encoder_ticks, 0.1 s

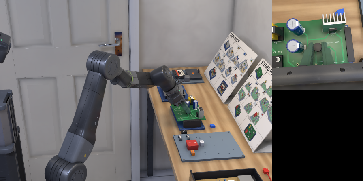R joints -48 40 71 -34 49 -114, 612 400 861, 57 0 -82, 0 -100 0, 17. Torso joints 249. Base. Camera 201 -1219 1728, 9 90 -42, 99 -11 -1
1503,2506,2851,1665,2605,754,17,249,0,0,2048

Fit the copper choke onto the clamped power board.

1502,2502,2856,1660,2601,760,32,249,0,0,2048
